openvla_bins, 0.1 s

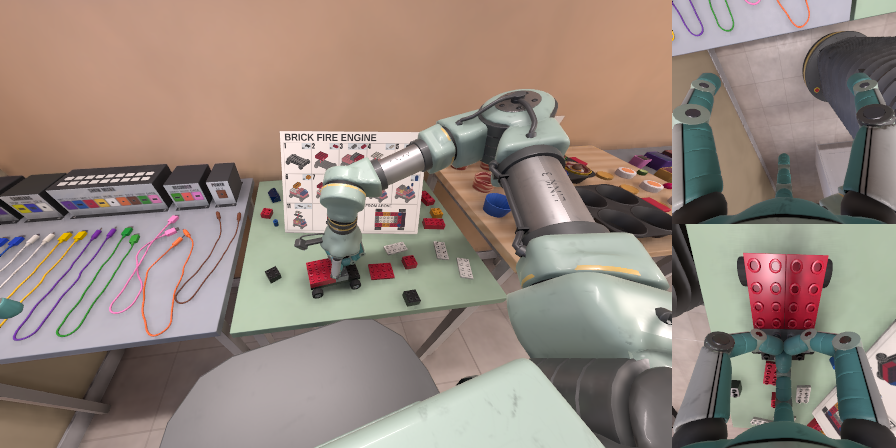R 11 107 569, -2 70 71, 24 -69 69, 2, tips 0 -9 128, 8 4 128, -8 4 128. L -434 119 216, 0 71 71, 88 -33 33, 142, tips 0 82 147, 71 -41 147, -71 -41 147. Base. Head -18 45. Camera 528, 0 -71 -71

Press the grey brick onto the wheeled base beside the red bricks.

128 128 128 128 128 128 0 128 129 127 127 127 127 129 127 127 128 128 128 128 128 128 255 128 128 128 128 128 128 128 128 128 128 128 128 128 128
